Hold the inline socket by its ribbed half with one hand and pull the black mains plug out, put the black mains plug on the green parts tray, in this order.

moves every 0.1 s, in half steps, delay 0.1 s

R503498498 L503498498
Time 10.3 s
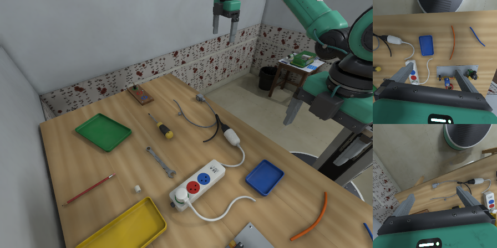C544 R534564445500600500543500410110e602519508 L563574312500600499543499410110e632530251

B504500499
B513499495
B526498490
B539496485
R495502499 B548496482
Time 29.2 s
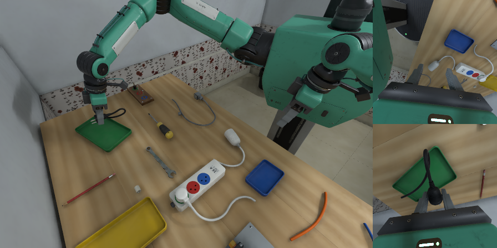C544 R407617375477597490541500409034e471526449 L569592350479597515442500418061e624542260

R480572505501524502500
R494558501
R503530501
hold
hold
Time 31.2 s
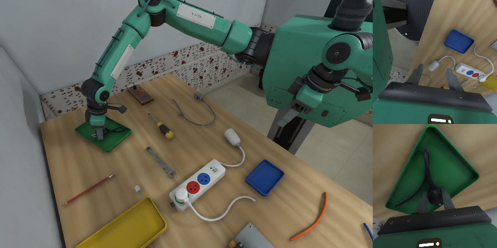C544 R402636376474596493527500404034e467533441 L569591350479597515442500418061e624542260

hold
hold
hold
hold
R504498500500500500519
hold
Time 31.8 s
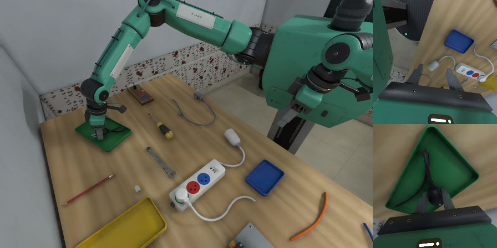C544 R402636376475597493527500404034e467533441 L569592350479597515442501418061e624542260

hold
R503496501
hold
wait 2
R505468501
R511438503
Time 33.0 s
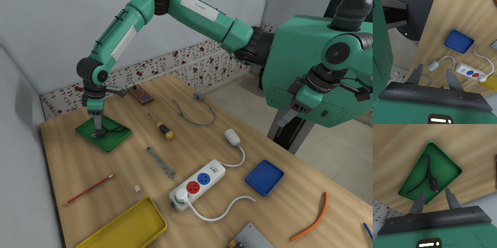C544 R409616376475597493528500404053e473524450 L569592350479597515442501418061e624542260

R556446497e523466514
R534470498
hold
hold
hold
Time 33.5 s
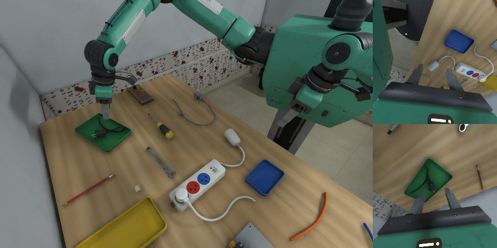C544 R420605375475597493528501404053e477517454 L569592350479597515442501418061e624542260

hold
hold
hold
hold
hold
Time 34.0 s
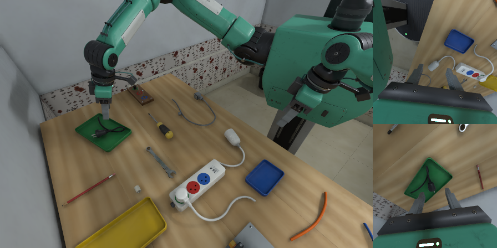C544 R420605375475597493528501404053e477517454 L569592350479597515442501418061e624542260

hold
hold
hold
hold
hold
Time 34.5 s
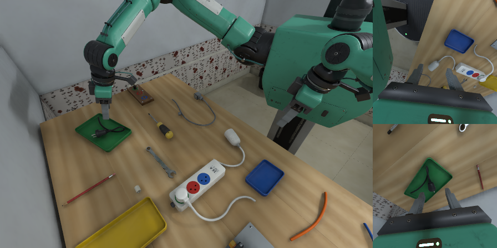C544 R420605375475597493528501404053e477517454 L569592350479597515442501418061e624542260

done
